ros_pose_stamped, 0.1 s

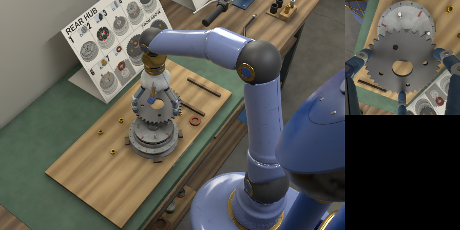R 478 -56 146, -1 -1 -100, 100 6 -1, 125, tips 0 -70 147, 61 35 146, -62 35 146. Camera -63 538 1157, 37 -46 -80, -77 -63 0
pose: {position: {x: 0.4784, y: -0.0560, z: 0.1458}, orientation: {x: -0.685, y: -0.728, z: 0.009, w: 0.002}}
gripper: {position: 0.1249}
thumb: {thumb_x: 0.0000, thumb_y: -0.0700, thumb_z: 0.1468}
index: {index_x: 0.0615, index_y: 0.0347, index_z: 0.1461}
middle: {middle_x: -0.0617, middle_y: 0.0347, middle_z: 0.1463}

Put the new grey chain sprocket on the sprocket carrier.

pose: {position: {x: 0.4584, y: -0.0167, z: 0.1414}, orientation: {x: -0.684, y: -0.730, z: 0.003, w: 0.001}}
gripper: {position: 0.1104}
thumb: {thumb_x: 0.0000, thumb_y: -0.0311, thumb_z: 0.1446}
index: {index_x: 0.0107, index_y: 0.0062, index_z: 0.1387}
middle: {middle_x: -0.0108, middle_y: 0.0063, middle_z: 0.1390}
